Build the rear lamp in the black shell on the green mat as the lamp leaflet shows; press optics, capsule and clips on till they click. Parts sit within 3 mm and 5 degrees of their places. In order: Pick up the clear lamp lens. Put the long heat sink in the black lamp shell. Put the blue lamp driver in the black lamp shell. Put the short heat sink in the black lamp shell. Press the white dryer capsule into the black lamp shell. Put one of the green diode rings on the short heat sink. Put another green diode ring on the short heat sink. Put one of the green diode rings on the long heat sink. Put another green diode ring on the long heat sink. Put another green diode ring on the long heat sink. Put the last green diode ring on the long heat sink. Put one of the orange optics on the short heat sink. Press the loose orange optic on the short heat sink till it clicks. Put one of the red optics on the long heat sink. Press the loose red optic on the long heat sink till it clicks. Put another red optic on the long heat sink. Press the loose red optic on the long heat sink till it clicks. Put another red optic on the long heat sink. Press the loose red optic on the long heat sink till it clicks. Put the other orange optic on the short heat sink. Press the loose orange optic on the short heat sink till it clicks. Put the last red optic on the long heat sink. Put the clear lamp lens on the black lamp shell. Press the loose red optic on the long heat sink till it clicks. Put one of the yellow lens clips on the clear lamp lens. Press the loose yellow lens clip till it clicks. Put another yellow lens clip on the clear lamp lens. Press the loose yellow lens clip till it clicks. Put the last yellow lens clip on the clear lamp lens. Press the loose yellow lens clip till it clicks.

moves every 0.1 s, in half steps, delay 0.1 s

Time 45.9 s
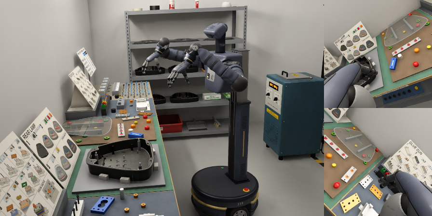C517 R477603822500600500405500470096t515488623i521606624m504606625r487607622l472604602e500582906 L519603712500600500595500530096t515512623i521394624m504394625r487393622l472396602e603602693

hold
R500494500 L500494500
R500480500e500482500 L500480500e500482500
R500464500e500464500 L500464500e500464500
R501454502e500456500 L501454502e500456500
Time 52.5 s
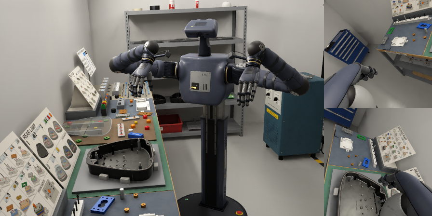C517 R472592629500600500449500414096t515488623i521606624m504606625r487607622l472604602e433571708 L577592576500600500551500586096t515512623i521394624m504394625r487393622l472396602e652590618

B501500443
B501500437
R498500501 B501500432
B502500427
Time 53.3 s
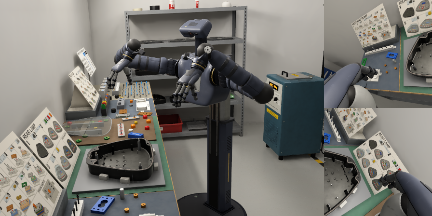C517 R437592679500600500416500445096t515488623i521606624m504606625r487607622l472604602e435571763 L508592585500600500583500555096t515512623i521394624m504394625r487393622l472396602e597590590

B502500416
B502500417
B502500418
B502500420
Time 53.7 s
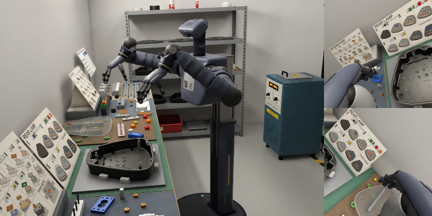C517 R428592712500600500405500467096t515488623i521606624m504606625r487607622l472604602e447571793 L473592603500600500594500533096t515512623i521394624m504394625r487393622l472396602e561590586

B501500423
B501500428
B502500432
B502500437
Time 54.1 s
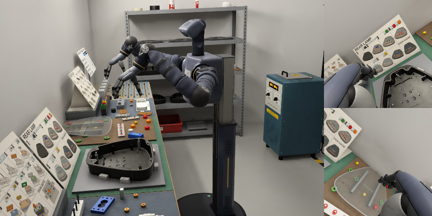C517 R427592737500600500401500486096t515488623i521606624m504606625r487607622l472604602e464571816 L451592622500600500599500514096t515512623i521394624m504394625r487393622l472396602e530590589

R499500498 L500500497 B501500443
B501500450
B501500457
B501500465
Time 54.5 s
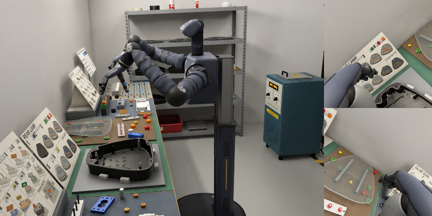C517 R430592758500600500400500501096t515488623i521606624m504606625r487607622l472604602e478571830 L435592640500600500600500499096t515512623i521394624m504394625r487393622l472396602e508590596

R500500497 L502500499 B501500473
B501500481
R500500497 L502500496 B500500489
R500500497
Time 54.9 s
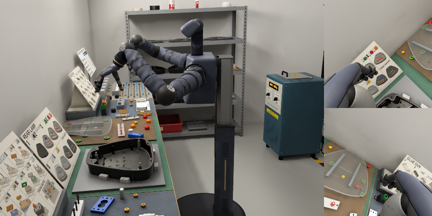C517 R432592766500600500400500508096t515488623i521606624m504606625r487607622l472604602e485571835 L430592648500600500600500492096t515512623i521394624m504394625r487393622l472396602e500590599

hold
hold
hold
hold
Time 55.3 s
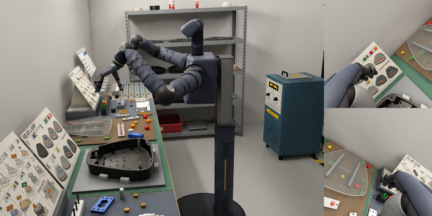C517 R432592766500600500400500508096t515488623i521606624m504606625r487607622l472604602e485571835 L430592647500600500600500492096t515512623i521394624m504394625r487393622l472396602e500590599

hold
hold
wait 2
Li501500500r500516501l500505502
Li502500500m501500500r500543492l502529507
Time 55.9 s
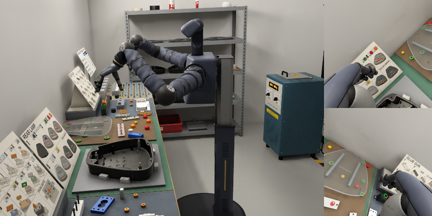C517 R432592765500600500400500508096t515488623i521606624m504606625r487607622l472604602e485571835 L430592647500600500600500492096t515512623i521394624m504394625r488394622l472396602e500590599

Li502500500m502500500r502561465l506557491
Lr503546448l507557463
Ll504531455
Ll500507469
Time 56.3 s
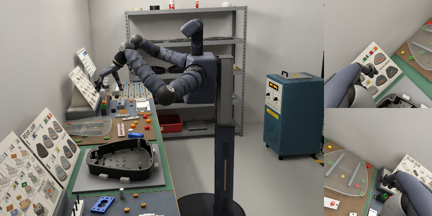C517 R432592766500600500400500508096t515488623i521606624m504606625r487607622l472604602e485571835 L430592647500600500600500492096t515512623i523394624m506394625r490460574l479462573e500590599

Ll500500490
Lt500498501i500504501m500502500r500500496l501500495
L492504515t500489501i500514501m500511500l501499497
L481512533500498503500t500489501i501514501m500512500
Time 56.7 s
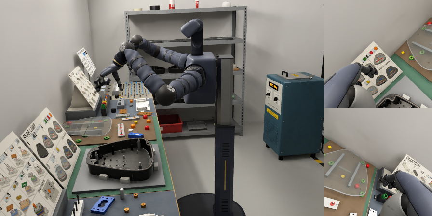C517 R432592766500600500400500508096t515488623i521606624m504606625r487607622l472604602e485571835 L430592648500600500600500493096t515511623i523398625m506395625r490460568l479462561e499590600

L471518552t500487500i501511500m500512500
L463522567500496503500t500488500i500511500m500512500
L456526578500496506500t500487500i500511500m500512500
L451530584500496506500t500486500i500511500m500512500
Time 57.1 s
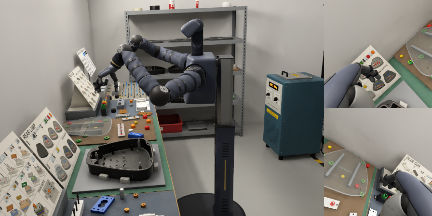C517 R432592766500600500400500508096t515488623i521606624m504606625r487607622l472604602e485571835 L422597662497600500600503495061t515492624i524417626m506414625r490460567l479461559e488593607

L450530586500496506500t500488500i500512500m500512500
L451530587500496506500t500490500i500512500m500512500
L451530587500496506500t500491500i500506500m500511500
L451530587501496507500t500493500i500505500m500505500
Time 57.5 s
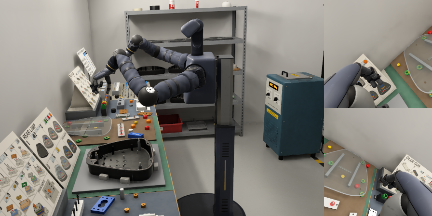C517 R432592766500600500400500508096t515488623i521606624m504606625r487607622l472604602e485571835 L412603678494600499600506497035t515479624i524430626m506428625r490460567l479461559e475596620

L451528587502496506500t500497500m500504500e454506566
L450530586501496504500m500501500
L450528586500496506500t500492498i499505498m500506498r500499498l500500499
L451530587500496506500t500498500i500500499m501501500r500500499l500501500
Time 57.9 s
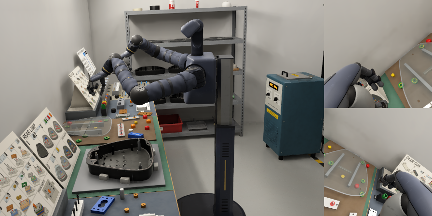C517 R432592766500600500400500508096t515488623i521606624m504606625r487607622l472604602e485571835 L399610699491600499600509501024t515473624i524435625m506434625r490460566l479461559e465598636

L451534587501496507500i500499500l500500501
L451536584501496507500t500503501m500498501r500500501l500500501
L452542582501494507500
L453548580500494506500e484506580
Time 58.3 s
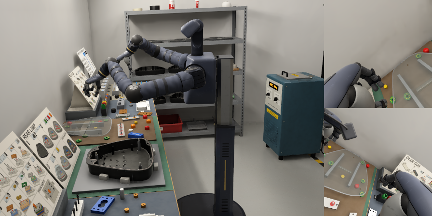C517 R432592766500600500400500508096t515488623i521606624m504606625r487607622l472604602e485571835 L388618718486599499599514504024t515473624i524434625m506434625r490460566l479461560e459600654

L456558575500496506500
L461564568501496507500
L469580556501496507500
L474588541500496506500
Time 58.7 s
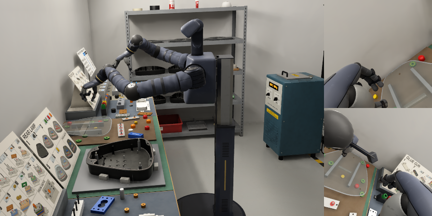C517 R432592766500600500400500508096t515488623i521606624m504606625r487607622l472604602e485571835 L380629731483599498598517507025t515473624i524434625m506434625r490460566l479461560e458604670

L486592520
L495586507501498502500
L500570500e508530501
L502552499501500502500e506520498
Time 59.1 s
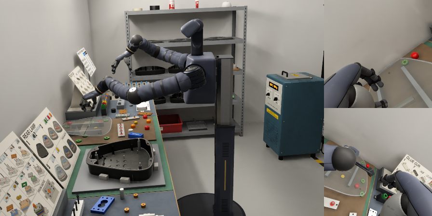C517 R432592766500600500400500508096t515488623i521606624m504606625r487607622l472604602e485571835 L377650736481598498598519509025t515473624i524434625m506434625r490460566l479461560e460612674

L502530499
hold
hold
hold
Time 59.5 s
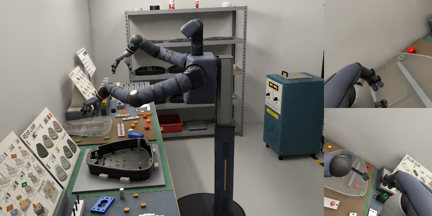C517 R432592766500600500400500508096t515488623i521606624m504606625r487607622l472604602e485571835 L378653736481598498598519509025t515473624i524434625m506434625r490460566l479461560e460613674

L500518500
L498538501
L500550503
L500550503
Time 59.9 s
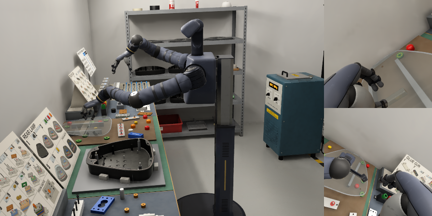C517 R432592766500600500400500508096t515488623i521606624m504606625r487607622l472604602e485571835 L377660736481598498598519509025t515473624i524434625m506434625r490460566l479461560e461616675

L501544502
L500530500
L500516500
hold
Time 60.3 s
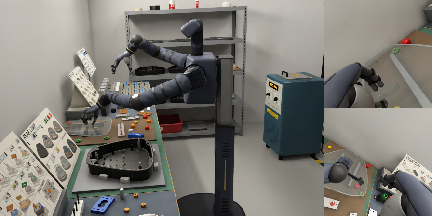C517 R432592766500600500400500508096t515488623i521606624m504606625r487607622l472604602e485571835 L377667736481598498598519509024t515473624i524434625m506434625r490460566l479461560e463619677

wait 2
Lt500496500i500504500m500504500
Lt500495500m500505500
Li500505500m500505500
Lt500496500i500505500m500505500
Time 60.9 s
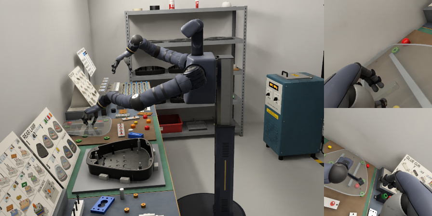C517 R432592766500600500400500508096t515488623i521606624m504606625r487607622l472604602e485571835 L377667736481598498598519509015t515468624i524438625m506438625r490460566l479461560e463619677

Lt500497500i500505500m500505500
Lt500496500i500505500m500501500
Lt500496500i500499500
Lt500494498i499503499m500505498r500500499l500500499
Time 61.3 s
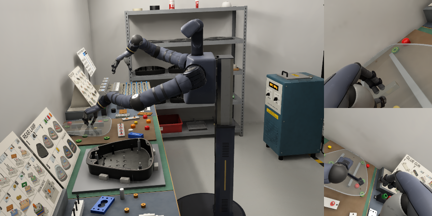C517 R432592766500600500400500508096t515488623i521606624m504606625r487607622l472604602e485571835 L377667736481598498598519509010t515465625i524440626m506440626r490460566l479461560e463619677

Lt501487495i498508497m500509496r500500497l500500497
Lt502481492i498512495m499512494l501500497
L500498500i498511496m499511495r500500497
L500490500r500500497l501499497
L500480500t502481493
L500466500r500500497l500500498
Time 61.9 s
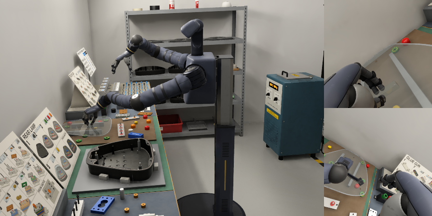C517 R432592766500600500400500508096t515488623i521606624m504606625r487607622l472604602e485571835 L377667736481598498598519509007t515464624i523442625m506442625r490460562l479460555e463619676

L500454500r500500497l500500498e491476492
L503444500
L503438497r499499498l500499498
L508436493
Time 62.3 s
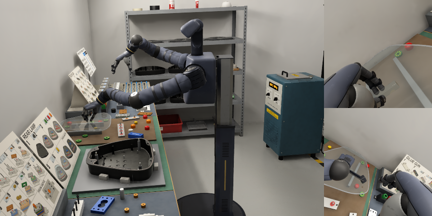C517 R432592766500600500400500508096t515488623i521606624m504606625r487607622l472604602e485571835 L377657736481598498598519509007t515464624i523442625m506442625r491460559l479460553e461614674

L510432484
L521434466i499510496r500499498l500499499
L531438450
L540452433e503486421
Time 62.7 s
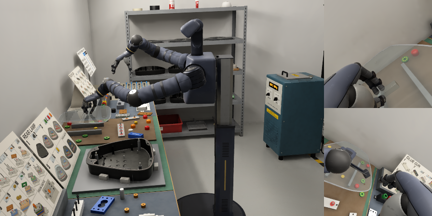C517 R432592766500600500400500508096t515488623i521606624m504606625r487607622l472604602e485571835 L380644731481598498598519509007t515464624i523442625m506442625r490459557l478459552e460611665

L545464424500498500500r500498499
L548476418499494498500
L551484419499492498500
L551488419500488500500
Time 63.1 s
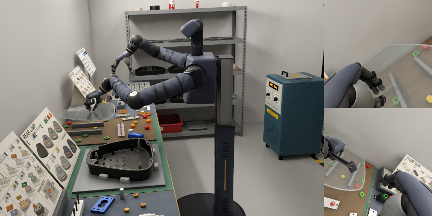C517 R432592765500600500400500508096t515488623i521606624m504606625r487607622l472604602e485571835 L390637715481598497597519512007t515464624i524442625m506442625r490457556l478458551e464610647

L550490417500486500500
L551492416500484500500e532498430
L551492416499482498500e533494431
L551494419499480498500e534496439
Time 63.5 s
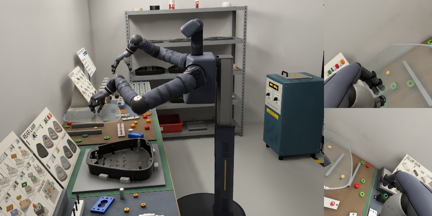C517 R432592766500600500400500508096t515488623i521606624m504606625r487607622l472604602e485571835 L401636697481598496596520522007t515464624i524442625m506442625r490457556l478458551e471611632

L551494419500480500500e538498440
L550494417500478500500e543496439
L550494417500478497500e544494444
L550494417500478497500e547490444
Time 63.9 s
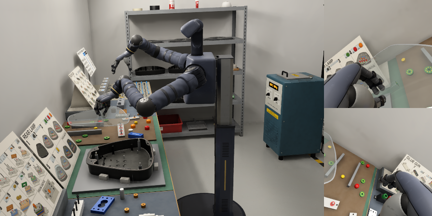C517 R432592766500600500400500508096t515488623i521606624m504606625r487607622l472604602e485570835 L413635677482598493591519538007t515464624i524442625m506442625r490457556l478458551e480610619

L550496417500478500500e549488447
L550496417500478500500e553486446
L550494417500478500500e558482447
L551494419500480500500e563478448
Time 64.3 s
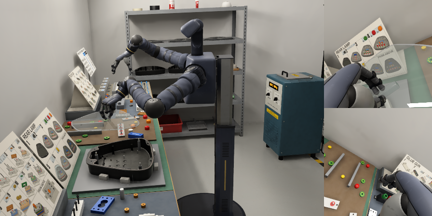C517 R432592766500600500400500508096t515488623i521606624m504606625r487607622l472604602e485571835 L423634661484598491584519550007t515464624i524442625m506442625r490457556l478458551e492607607

L550494420500482500500e567472450
L548496424499486498500
L543496428497488500500
L540496433500490500500
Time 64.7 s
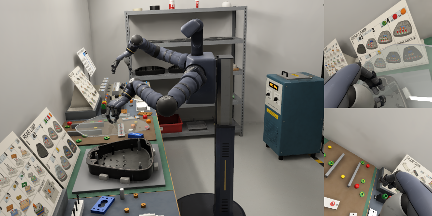C517 R432592765500600500400500508096t515488623i521606624m504606625r487607622l472604602e485571835 L433634644485598489578519560007t515464624i524442625m506442625r490457556l478458551e507601597

L535496440500492500500
L534496447499494498500
L530496455499496498500
L525496462500496500500
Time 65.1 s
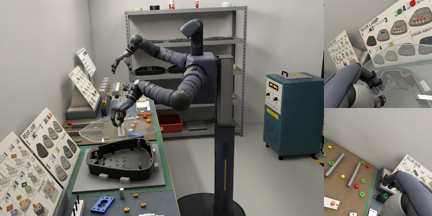C517 R432592765500600500400500508096t515488623i521606624m504606625r487607622l472604602e485571835 L441634631486598487574519564007t515464624i524442625m506442625r490457556l478458551e521592592

L521496469
L515496474
L513496481
L508498491
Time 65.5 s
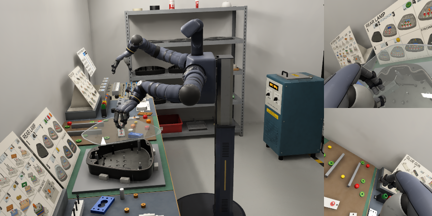C517 R432592765500600500400500508096t515488623i521606624m504606625r487607622l472604602e485571835 L444634625486598488573519565007t515464624i524442625m506442625r490457556l478458551e528587590

hold
L500496500
hold
hold
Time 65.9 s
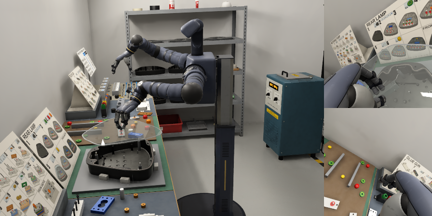C517 R432592765500600500400500508096t515488623i521606624m504606625r487607622l472604602e485571835 L445634624486598488573519565007t515464624i524442625m506442625r490457556l478458551e529587590

hold
hold
hold
L501496502
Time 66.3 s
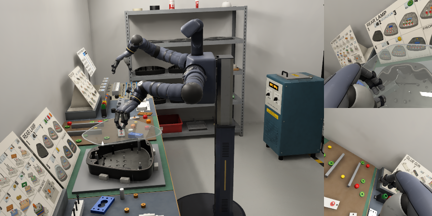C517 R432592765500600500400500508096t515488623i521606624m504606625r487607622l472604602e485571835 L445634624486598487573519565007t515464624i524442625m506442625r490457556l478458551e529587590

hold
hold
B500500503
B500500510
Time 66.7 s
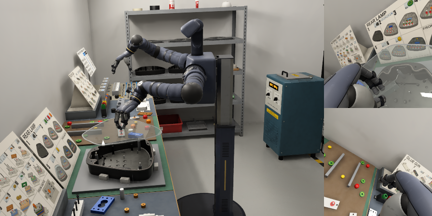C517 R432592765500600500400500508096t515488623i521606624m504606625r487607622l472604602e484571835 L445634624486598487573519565007t515464624i524442625m506442625r490457556l478458551e529587590

B500500522
R502500499 L504496499 B500500534
R502500496 B500500545
R502498496 B500500554
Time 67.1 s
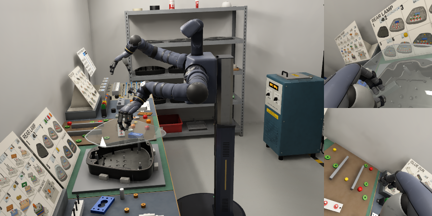C517 R429592756500600500400500500096t515488623i521606624m504606625r487607622l472604602e475571827 L453634616487598486568519571007t515464624i524442625m506442625r490457556l478458551e542586588

L503496497 B500500562
B500500568
R503500500 B500500574
B500500577
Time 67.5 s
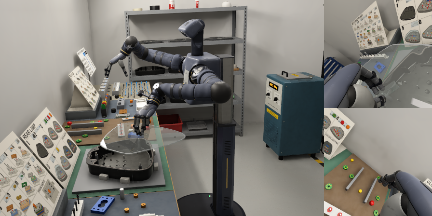C517 R426592730500600500402500481096t515488623i521606624m504606625r487607622l472604602e456571808 L477634597490598484554519582007t515464624i524442625m506442625r490457556l478458551e571586587

B500500579
Lt501480492m500509496 B500500578
R501498502 B500500577
B500500573
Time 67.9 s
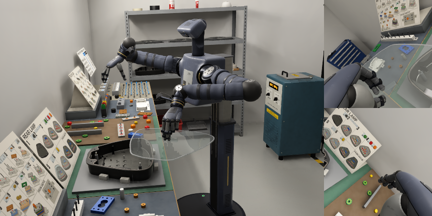C517 R430592694500600500410500456096t515488623i521606624m504606625r487607622l472604602e440570781 L514634579494598482530519594007t515464624i524442625m507442625r490457556l478458551e603586593

B500500568
R500500503 B500500561
B500500553
R498500504 B500500543
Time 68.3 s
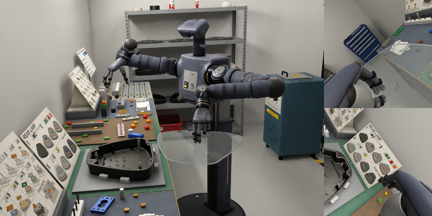C517 R439592670500600500420500440096t515488623i521606624m504606625r487607622l472604602e432570757 L542634573498598482512519598007t515464624i524442625m507442626r490457556l478458551e628586603

L497496503 B500500532
B500500521
R498500504 B500500510
R497500505 L497496503
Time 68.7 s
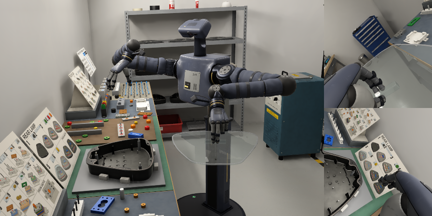C517 R443592662500600500424500435096t515488623i521606624m504606625r487607622l472604602e430570748 L553634572499598481505519598007t515464624i524442625m507442626r490457556l478458551e636586608

hold
hold
hold
hold
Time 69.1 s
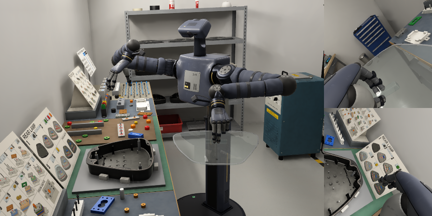C517 R442592662500600500424500435096t515488623i521606624m504606625r487607622l472604602e430571749 L553634572499598481505519598007t515464624i524442625m507442626r490457556l478458551e636586608

hold
Ri501500500r500495501
Rm501500500r500472499l501485506
Ri502500500m502500500r501440477l505454502 Lt503480492i498509497m499511495
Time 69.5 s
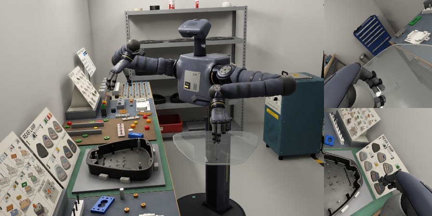C517 R442592662500600500424500435096t515488623i522605624m504606625r487596623l472601604e430571749 L553634572499598481505519598007t515464624i524442625m507442626r490457556l478458551e636586608

Rr502443452l507438477
Rr505469448l506455454
Rr502494470l504484459
Rr500499493l500499480
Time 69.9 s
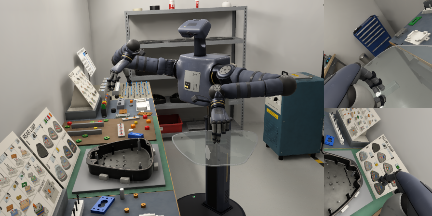C517 R442592662500600500424500435096t515488623i523606624m506606625r490540569l478538566e430571749 L553634572499598481505519598007t516464624i523441626m507442626r490457556l478458551e636586608

Rr500500498l501500497
Rr500500498l501500497
R503502500499500498500
R507504499498498494500l500500498
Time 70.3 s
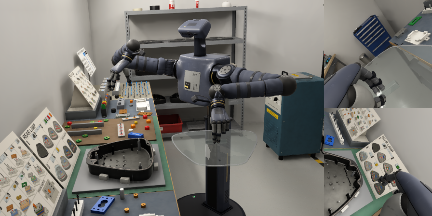C517 R443592662500600500424500435096t515488623i523606624m506606625r490540567l479539560e430571749 L553634572499598481505519598007t516464624i523441626m507442626r490457556l478458551e636586608

R513508497498496489500r500500499
R520512493497494484500
R529516491496492480500l500501500 Lt501481493i499511496
R535518491495492476500
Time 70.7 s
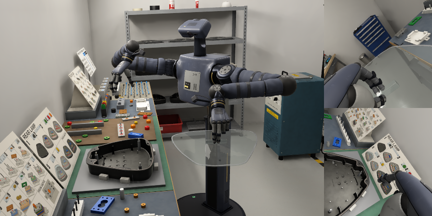C517 R447595660512599498428507431096t515488623i523606624m506606625r490540566l479539560e430574749 L553634572499598481505519598007t516464624i524442626m507442626r490457556l478458551e636586608

R542518490492492470500e497518505
R548518488490492464500e497522505
R555514487490490458500e495530507
R560510487489490454500e497532503
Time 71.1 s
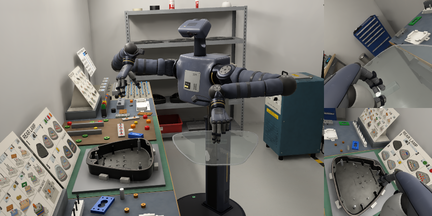C517 R459598657537593494436521426096t515488623i523606624m506606625r490540566l479539560e429579749 L553634572499598481505519598007t516464624i525442625m507442626r490457556l478458551e636586608

R563502487487492448500e497536508
R566492491487494442500e496542511
R564482492487496437500e498544510
R560470493486498432500e499548511
